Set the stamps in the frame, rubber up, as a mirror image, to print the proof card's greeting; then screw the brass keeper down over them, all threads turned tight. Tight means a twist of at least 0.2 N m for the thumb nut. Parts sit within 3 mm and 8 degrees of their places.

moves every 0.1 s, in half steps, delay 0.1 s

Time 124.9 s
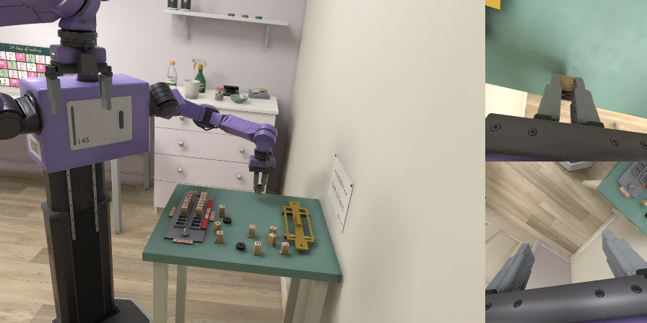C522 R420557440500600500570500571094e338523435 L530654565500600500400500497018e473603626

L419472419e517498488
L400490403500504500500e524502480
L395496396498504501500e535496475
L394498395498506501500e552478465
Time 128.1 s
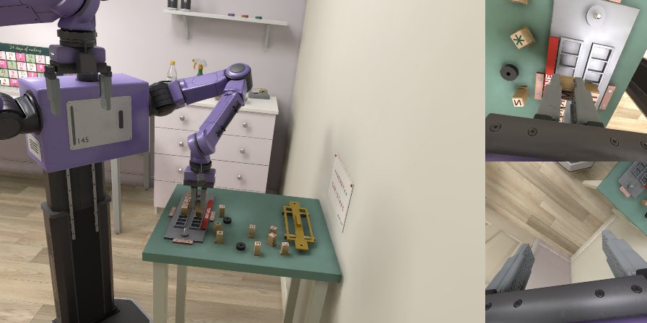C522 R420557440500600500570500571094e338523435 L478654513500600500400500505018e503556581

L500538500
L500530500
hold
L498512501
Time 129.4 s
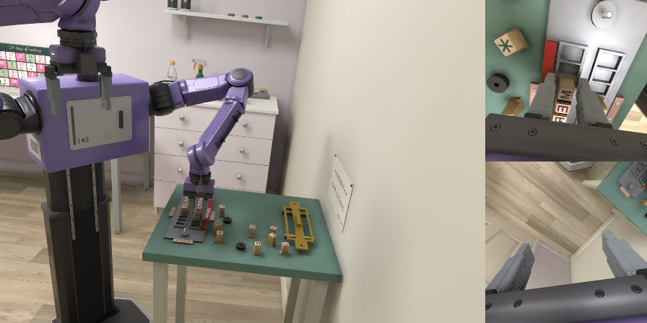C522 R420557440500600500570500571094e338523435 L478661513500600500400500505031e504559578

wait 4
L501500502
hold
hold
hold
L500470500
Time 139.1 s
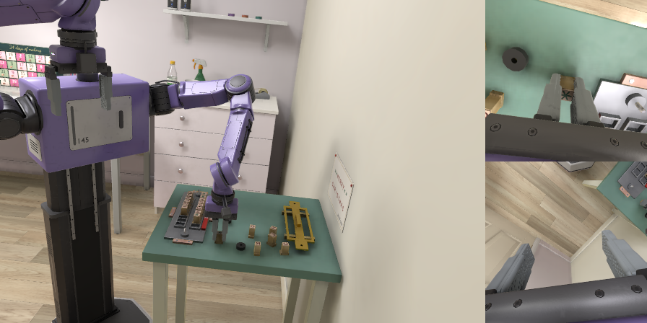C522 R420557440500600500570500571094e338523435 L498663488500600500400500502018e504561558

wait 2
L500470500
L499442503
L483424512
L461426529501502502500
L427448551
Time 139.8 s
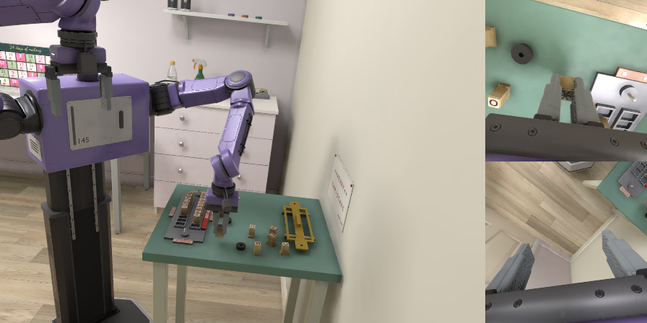C522 R420557440500600500570500571094e338523435 L496654489500600500400500502018e503556563

L402472569501504502500
L406496569
L426504554500504500500
L457508531
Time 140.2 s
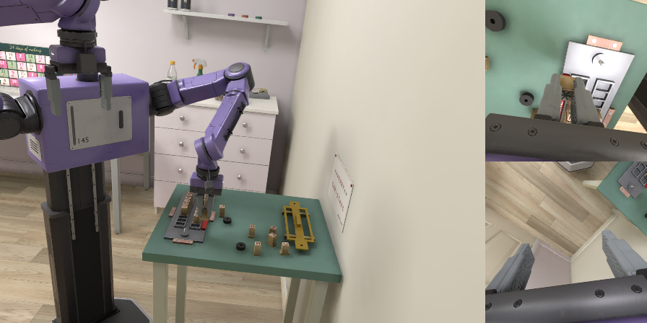C522 R420557440500600500570500571094e338523435 L481649500500600500400500504018e503552570

hold
hold
hold
hold
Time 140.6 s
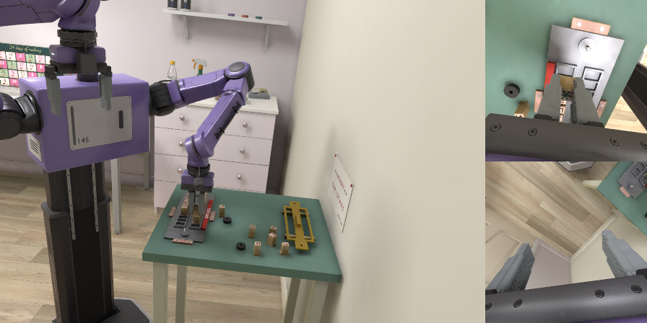C522 R420557440500600500570500571094e338523435 L478650502500600500400500505018e503552571

L501518502
L501538502
L500550500
L500548500
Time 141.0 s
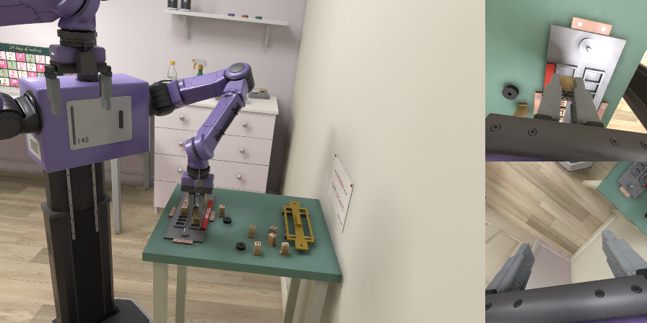C522 R420557440500600500570500571094e338523435 L478654503500600500400500505018e503555569

L500540500
L500530500500500500500
L498518501
hold
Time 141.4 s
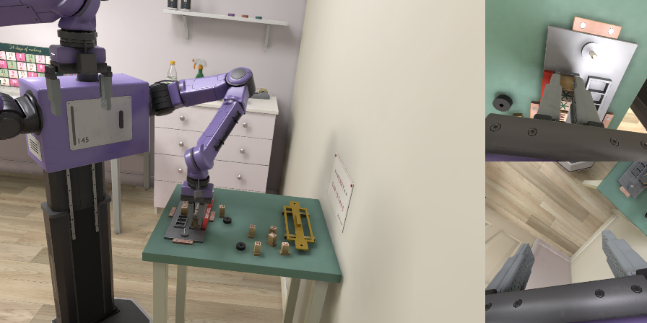C522 R420557440500600500570500571094e338523435 L478660502500600500400500505018e504557566

hold
hold
L500500500500500500513
hold
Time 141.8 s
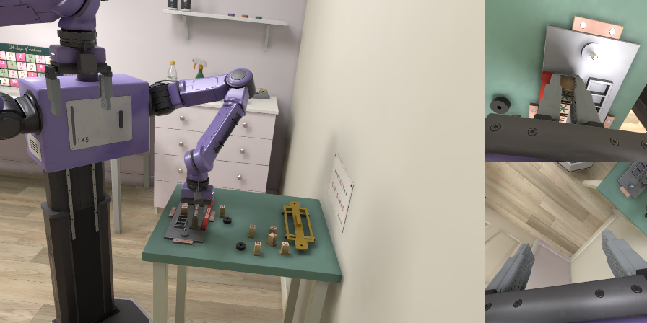C522 R420557440500600500570500571094e338523435 L477661503500600500400500505027e504558566

hold
hold
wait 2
L500468500
L502442499500498500500
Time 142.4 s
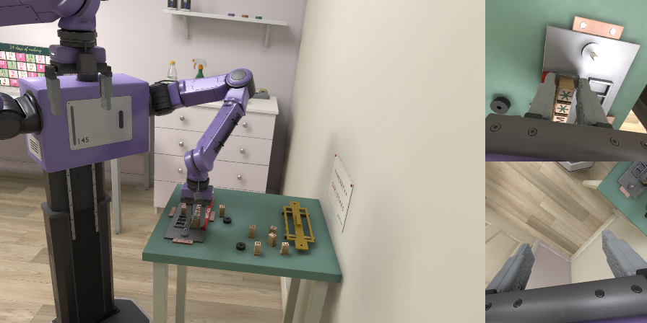C522 R420557440500600500570500571094e338523435 L478660503500600500400500505031e504557566

L516440492500486500500
L535462484501468502500
L567486469502438504500
L596496456503412505500
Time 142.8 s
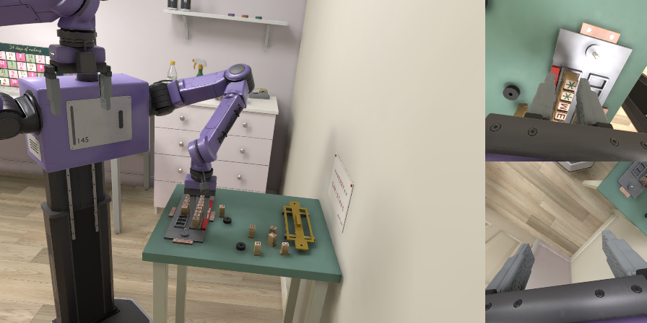C522 R419557440500600500570500571094e338523435 L483652500499600500401499488031e503555570

L616500447503396505500
L624500443503390505500
L624500443504388505500
L624500443504388505500
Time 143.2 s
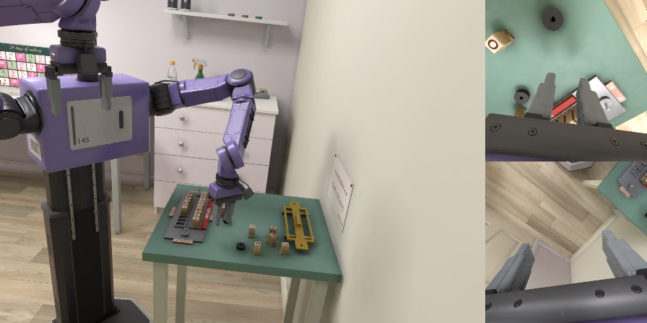C522 R420557440500600500570500571094e338523435 L504652491495600500429497430031e505559565

L623500441506388504500
L617502444506392504500
L595506454506412504500
L569510468505438502500
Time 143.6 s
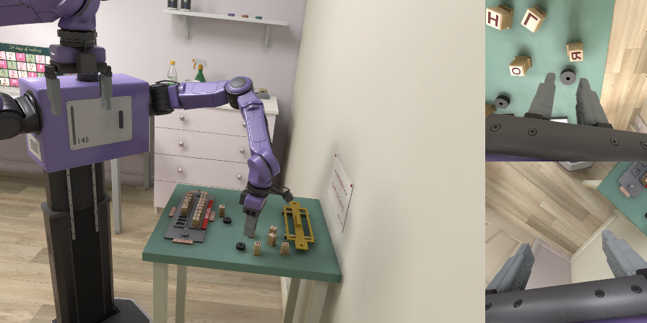C522 R420557440500600500570500571094e338523435 L524652481491600500485499401031e504564554

L538508482503466501500
hold
L504502498499496498500
hold
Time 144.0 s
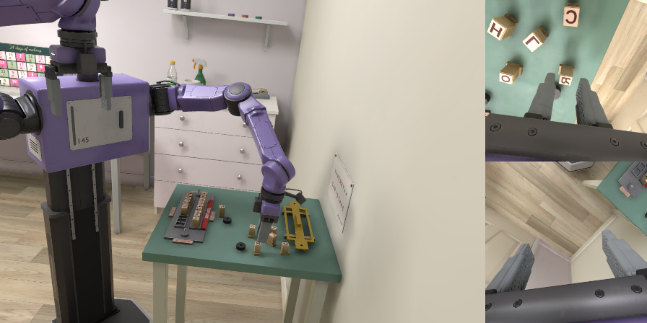C522 R420557440500600500570500571094e338523435 L529653479491600500501500400031e504567550

hold
L498522501
L496544500
L494554501
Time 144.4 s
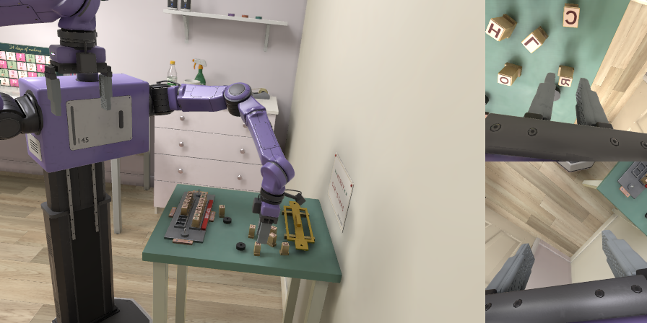C522 R420557440500600500570500571094e338523435 L529657479491600500501500400031e504568550

L496548500
L497530499
hold
hold
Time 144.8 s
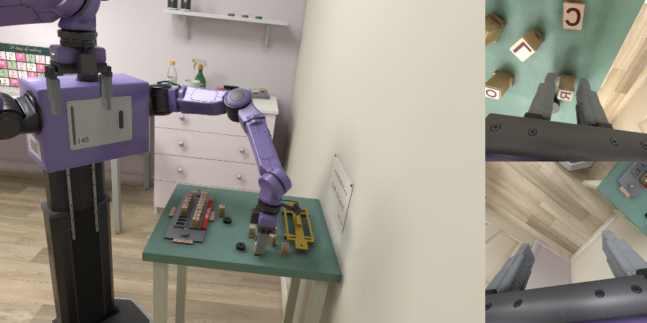C522 R420557440500600500570500571094e338523435 L528663479491600500501500400031e504572549

hold
L498500501500500500469
hold
hold
hold
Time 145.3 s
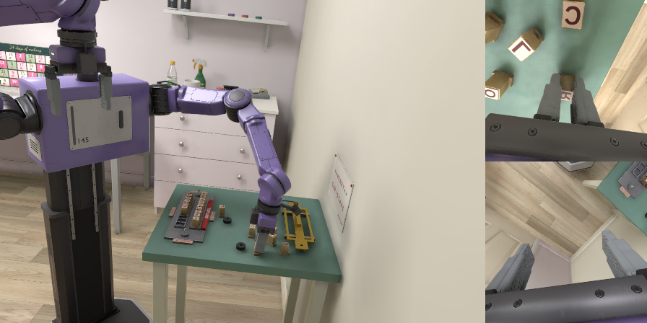C522 R420557440500600500570500571094e338523435 L528663479491600500501500400018e504572549

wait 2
L501472502
L499444503500502500500
L481424511499516498500
L456426525499534498500
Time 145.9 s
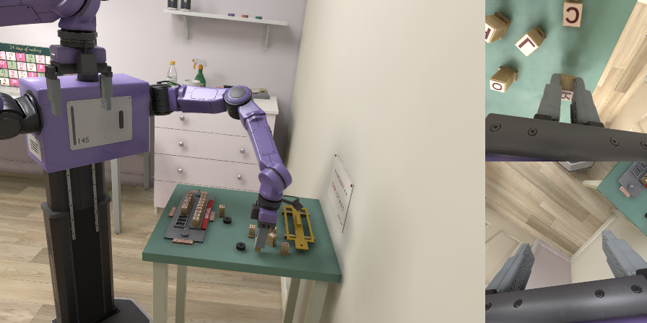C522 R420557440500600500570500571094e338523435 L527656479492600500498500400018e504567551

L416446547499562498500
L383470567499586498500
L359490582501604497500
L350498586502610499500
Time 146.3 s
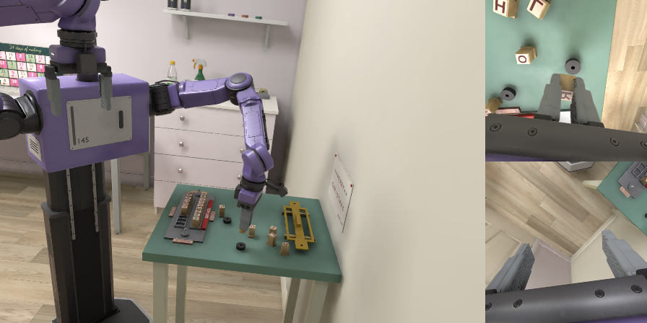C522 R420557440500600500570500571094e338523435 L510649489495600502454500411018e504559564

L347500588502614499500
L346500586503614501500
L348500585503614503500
L355500582506608504500
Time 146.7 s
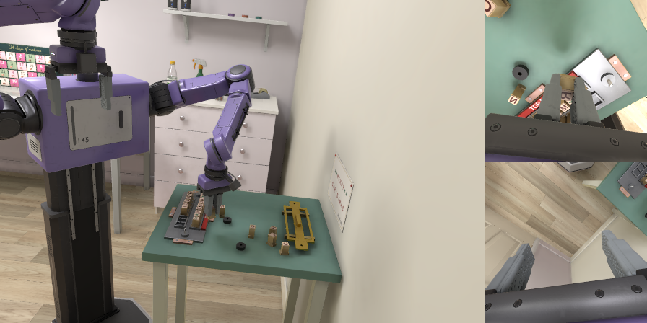C522 R420557440500600500570500571094e338523435 L483648504498600506408501460018e503554572

L382504570506588504500
L413508551505564502500
L452508529503538503500
hold
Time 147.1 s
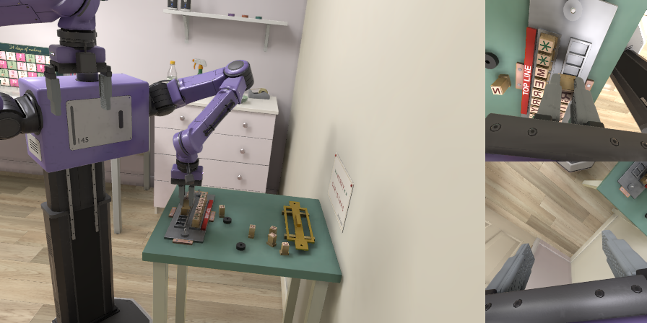C522 R420557440500600500570500571094e338523435 L466649514501600509400500503018e502551571

hold
L499500503
hold
L498502501
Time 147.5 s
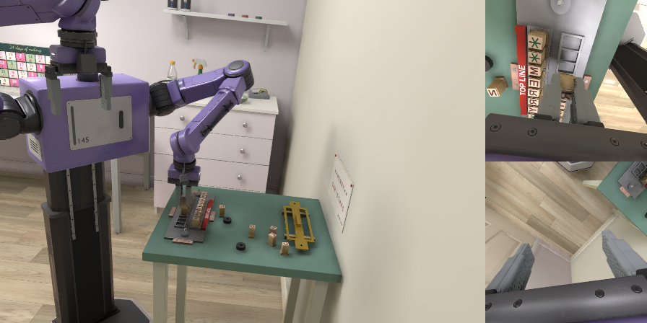C522 R420557440500600500570500571094e338523435 L466650514500600509400500505018e502551571

L499518498
L499538498
L500548500
L500548500
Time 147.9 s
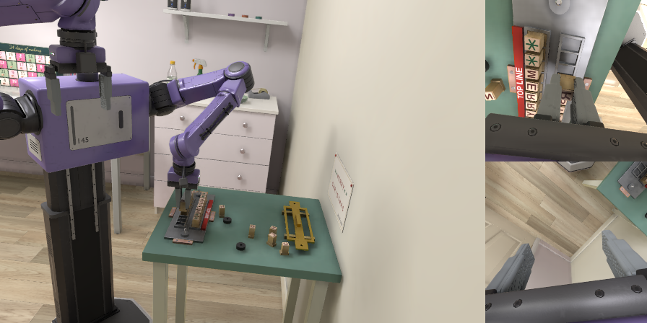C522 R420557440500600500570500571094e338523435 L466655514500600510400500505018e503553568

L500538500
L498530501
L500518500
hold
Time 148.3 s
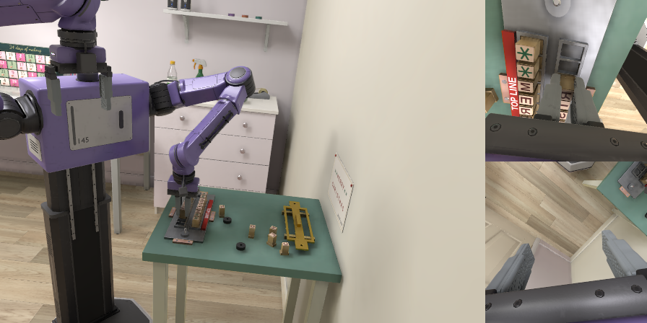C522 R420557440500600500570500571094e338523435 L466661514500600509400500505018e504556565

hold
hold
L500500500500500500513
hold
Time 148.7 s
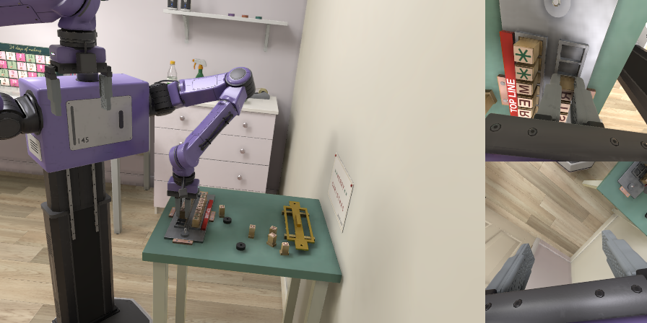C522 R420557440500600500570500571094e338523435 L466661514500600509400500505031e504556565

hold
hold
L500468500
L503442501
L519440498498502501500
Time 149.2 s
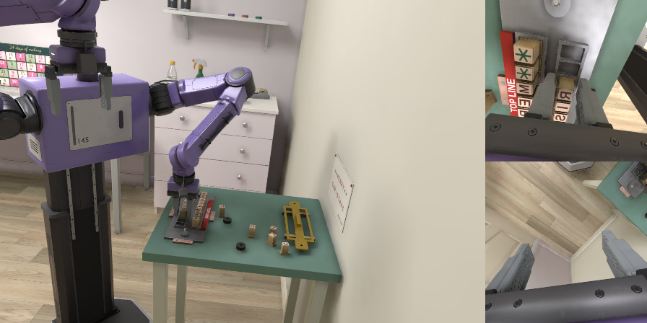C522 R420557440500600500570500571094e338523435 L466658514500600509400500505031e503554567

L541464494498506501500
L579486486498514501500
L614496480496520502500
L639500476496524502500
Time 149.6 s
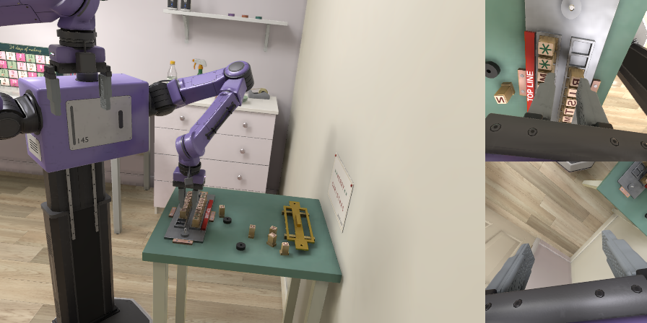C522 R419557440500600500570500571094e338523435 L474652513500600508401499510031e502552575

L648500476496524500500
L649500475496526500500
L649500474494526501500
L649500474494526501500
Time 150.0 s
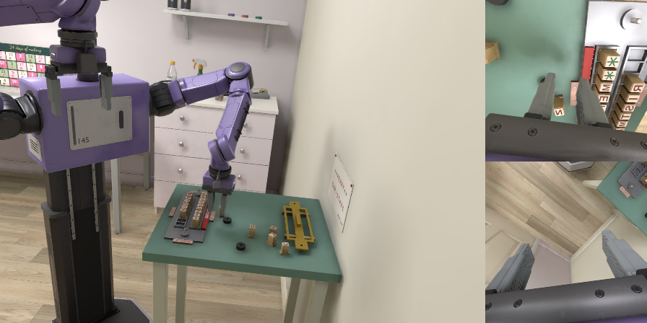C522 R420557440500600500570500571094e338523435 L500652508500600505403498525031e503554578

L649500474496526500500
L649500474496526500500
L640502475495524498500
L614508480495520498500
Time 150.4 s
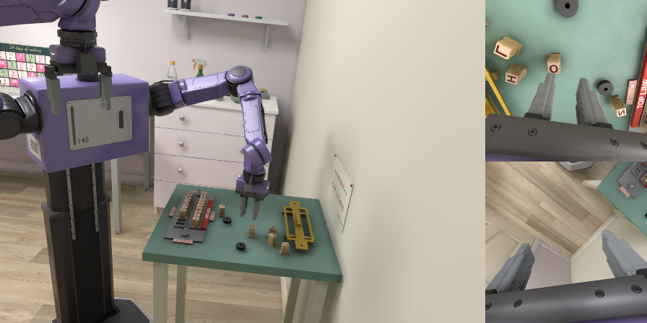C522 R420557440500600500570500571094e338523435 L526652504499600502408498540031e504558573

L581512485497516497500
L545510493
L520506495
hold
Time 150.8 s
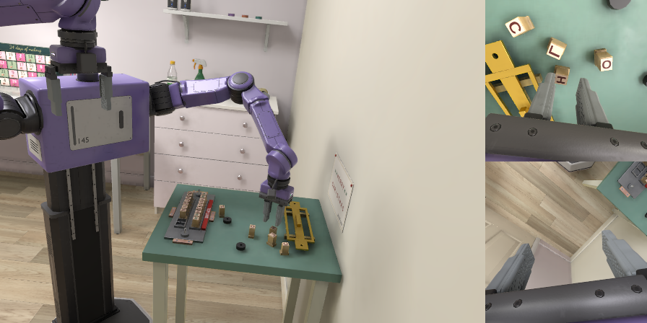C522 R420557440500600500570500571094e338523435 L540654502500600501412499548031e505561568

hold
hold
L500522500
L502542499498502501500
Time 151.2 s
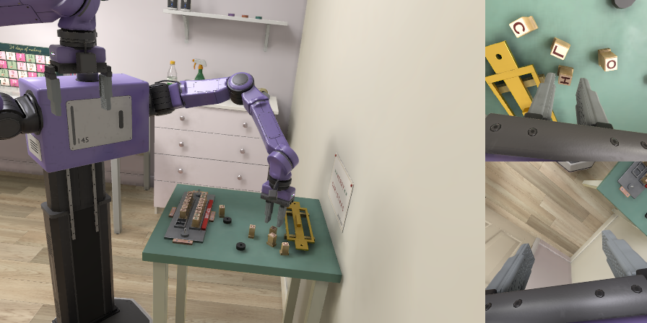C522 R420557440500600500570500571094e338523435 L540654502500600500412500548031e505562568

L500552500
L502546499
L500530500500500500500
hold
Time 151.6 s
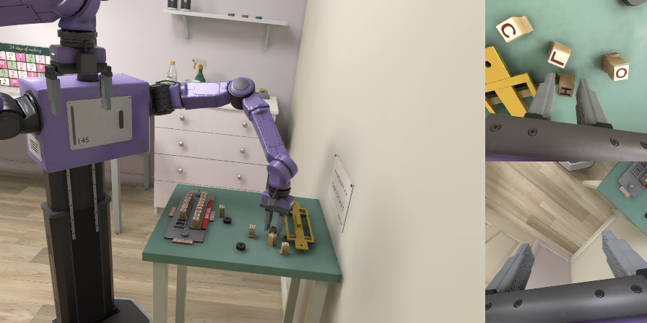C522 R420557440500600500570500571094e338523435 L540663502500600500413500548031e506566566

L497502499
hold
hold
L500500500500500500469
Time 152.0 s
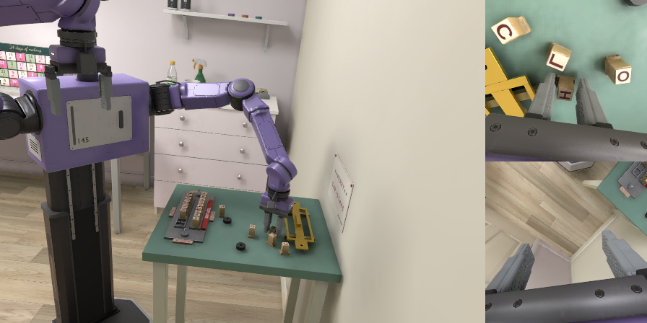C522 R420557440500600500570500571094e338523435 L540663502500600500412500548031e506566566

hold
hold
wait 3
L500470500
L498442501
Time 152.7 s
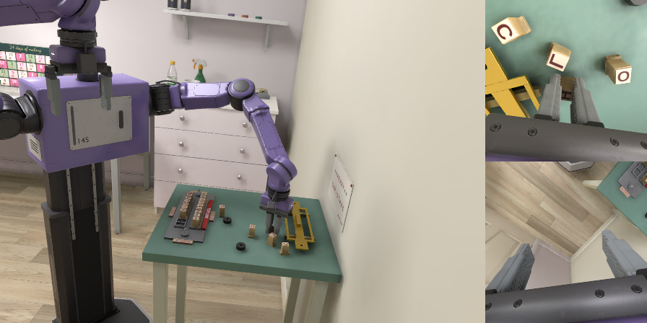C522 R420557440500600500570500571094e338523435 L540662502500600500412500548018e506565566

L481424502500496500500
L456428505500492500500
L418448509500486500500
L384472511501480502500
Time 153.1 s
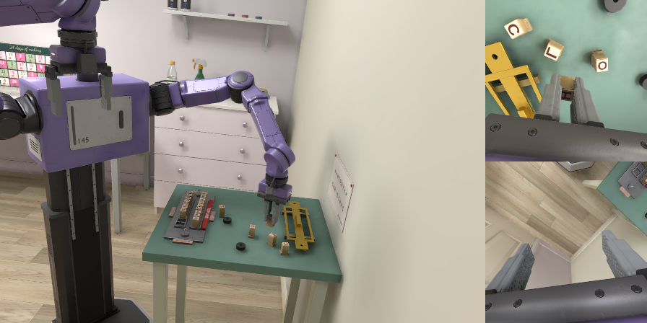C522 R420557440500600500570500571094e338523435 L534650502500600499411501545018e505558572

L361490513501476502500
L353498515501474502500
L348500515501474502500e489478520
L348500515501474502500
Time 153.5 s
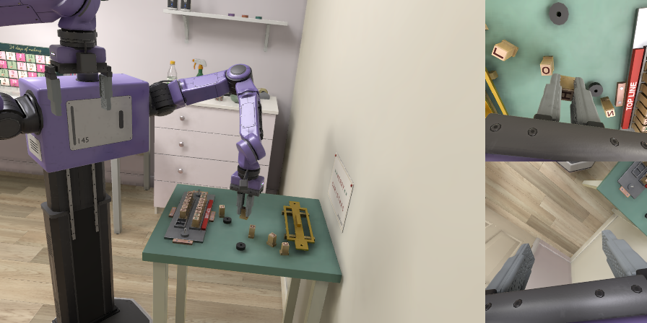C522 R420557440500600500570500571094e338523435 L509649504500600500405500531018e503554579

L349500517501474502500
L349500517500474500500
L351500516500474500500
L357500515501474502500
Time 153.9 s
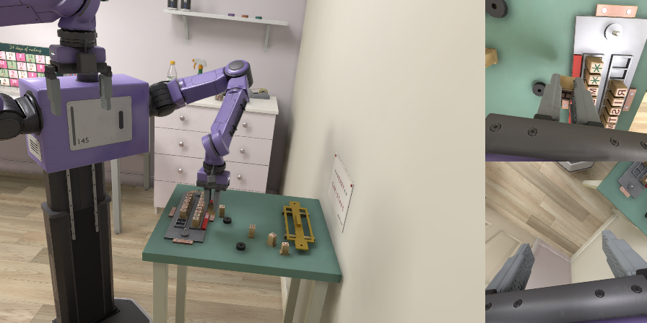C522 R420557440500600500570500571094e339523435 L483648507501600500401501515018e502551577

L382504512501480502500
L414508509499486503500
L452508505499492503500
hold
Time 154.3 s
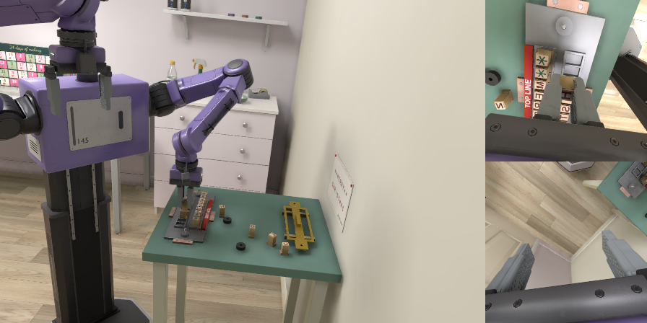C522 R420557440500600500570500571094e339523435 L466649509500600500400500505018e502551571

hold
hold
hold
L499520498
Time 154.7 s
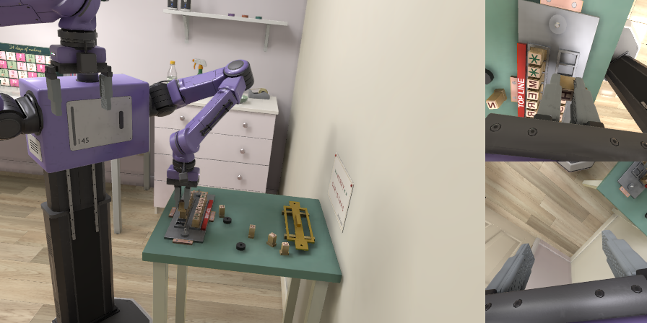C522 R420557440500600500570500571094e339523435 L465650509500600500400500505018e502551571

L499538498
L500550500
L500548500
L500540500
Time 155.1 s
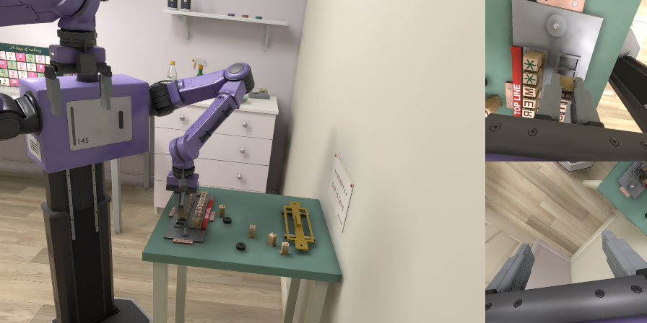C522 R420557440500600500570500571094e338523435 L465657509500600500400500505018e503554567

L500530500
L500518500
hold
hold
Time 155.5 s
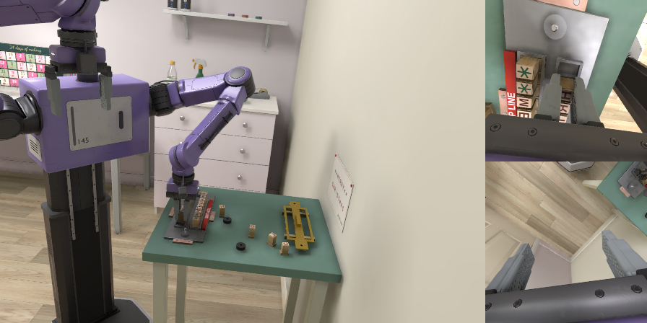C522 R420557440500600500570500571094e338523435 L465661509500600500400500505018e504556564

hold
L500500500500500500513
hold
hold
hold
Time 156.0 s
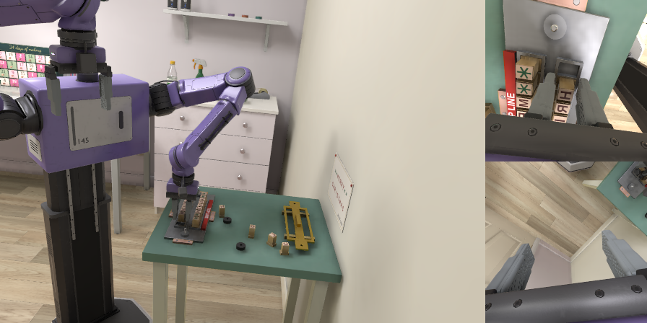C522 R420557440500600500570500571094e338523435 L465661509500600500400500505031e504556564

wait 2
L500468500
L504442500
L521440493500498500500
L546464485
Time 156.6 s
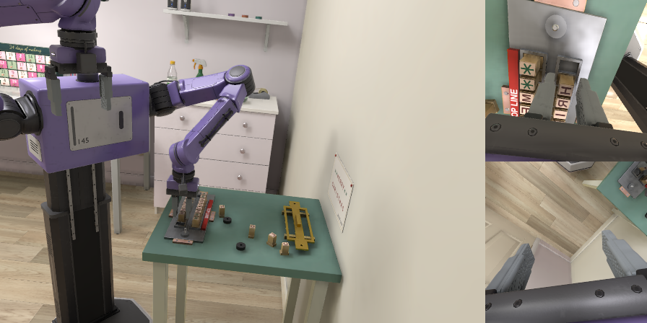C522 R420557440500600500570500571094e339523435 L466655508500600500400500505031e503553569

L589484468502496499500
L627496455502492499500
L654500447500490500500
L664502445500490500500
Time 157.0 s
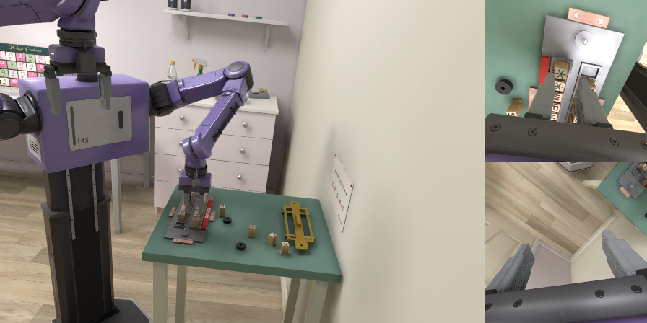C522 R420557440500600500570500571094e338523435 L482652503500600500400500501031e503553571

L666500444500492500500
L666500444499492498500
L665500442499492498500
L667500441499490498500
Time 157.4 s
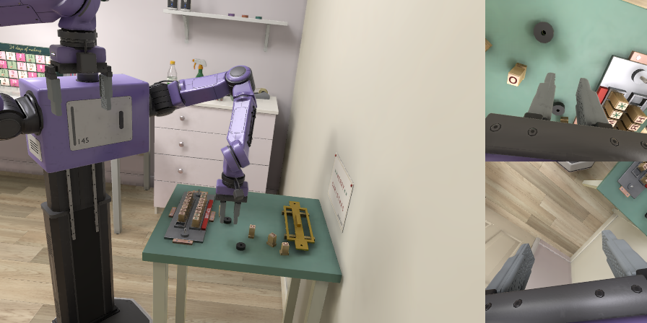C522 R420557440500600500570500571094e338523435 L511652493499600500400499496031e504557565

L665500442499490498500
L658500445499492498500
L627506455499494498500
L591512467499496498500
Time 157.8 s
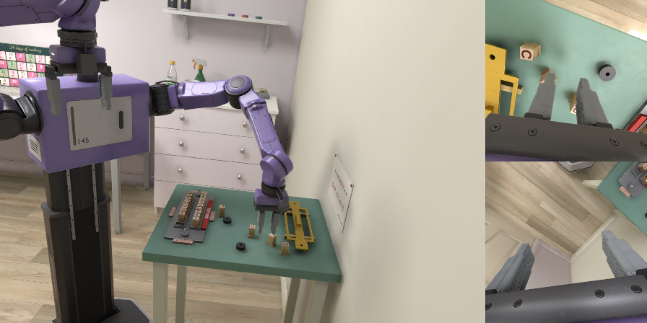C522 R420557440500600500570500571094e338523435 L539652484499600501400499491031e504566550

L550512479
hold
hold
hold
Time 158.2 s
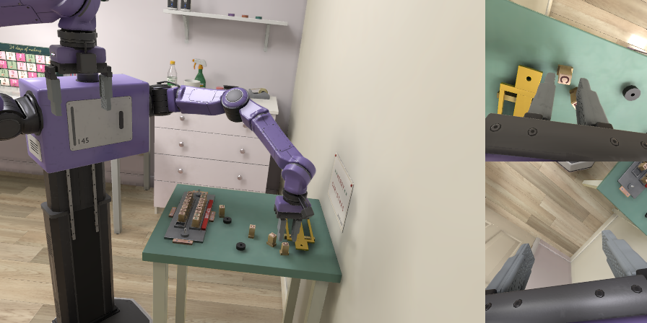C522 R420557440500600500570500571094e338523435 L548654480499600500401499489031e502571544

hold
L500522500
L500544500
L500554500
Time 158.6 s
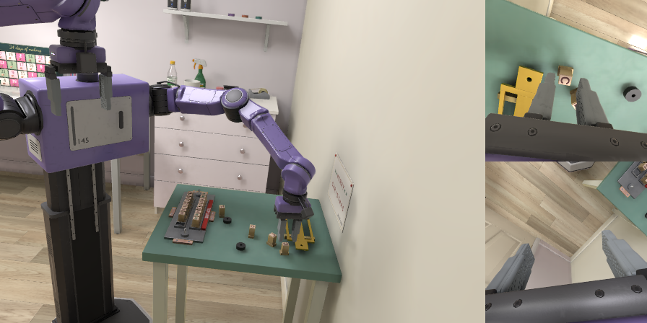C522 R420557440500600500570500571094e338523435 L548655480500600500401500489031e502572544

L500548500
L500530500
hold
L500502500
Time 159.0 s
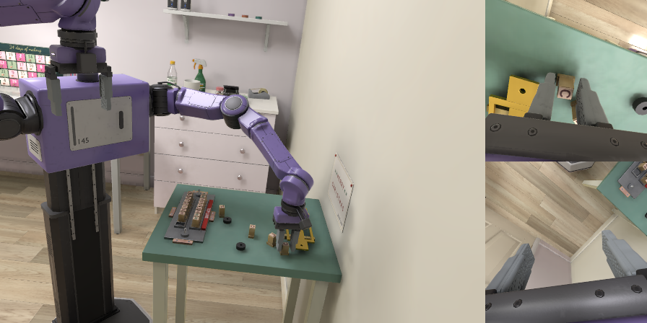C522 R420557440500600500570500571094e338523435 L548663480499600500401499489031e502576542

hold
hold
L500500500500500500469
hold
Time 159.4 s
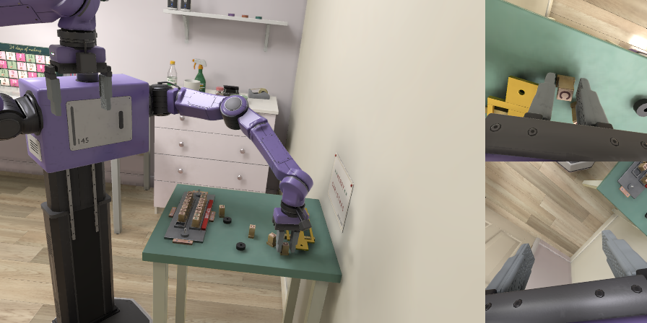C522 R420557440500600500570500571094e338523435 L548663480500600500401500489031e502576542

hold
hold
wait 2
L500470500
L496442502
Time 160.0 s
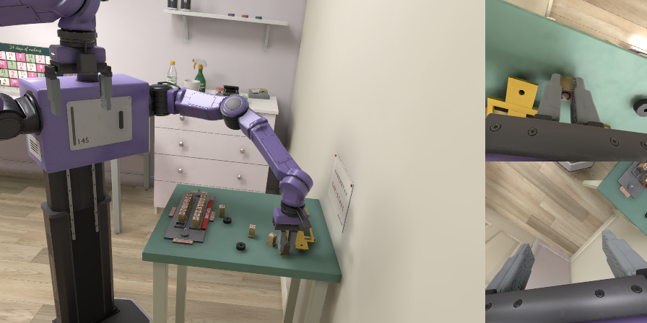C522 R420557440500600500570500571094e338523435 L548663480500600500401500489018e502576543

L478422506
L451426514500502500500
L409448527500504500500
L372472537500506500500
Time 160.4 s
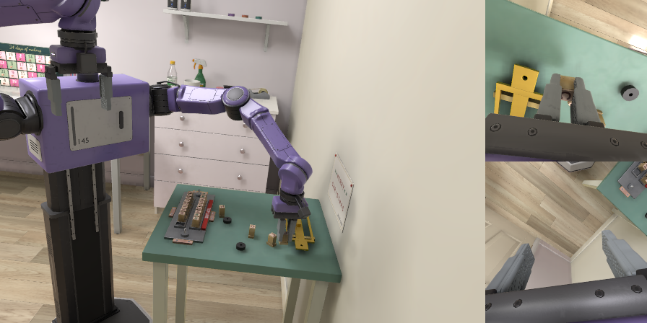C522 R420557440500600500570500571094e339523435 L543651481500600500401500490018e504565551

L345490545501508502500
L335498547501510502500
L331500549501510502500e494460553
L330500547501510502500
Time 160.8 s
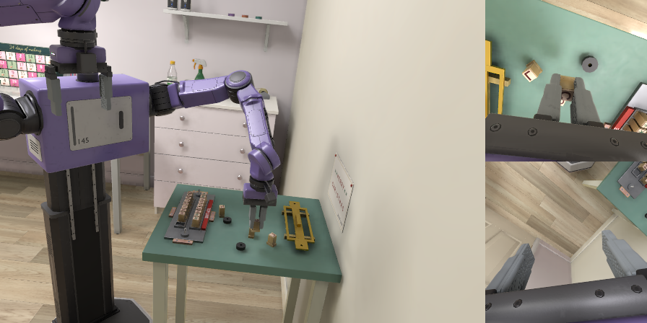C522 R420557440500600500570500571094e339523435 L517649489501600500400501495018e504556564

L330500547501510502500
L330502547501508502500
L333502548501508502500
L341502547501508502500
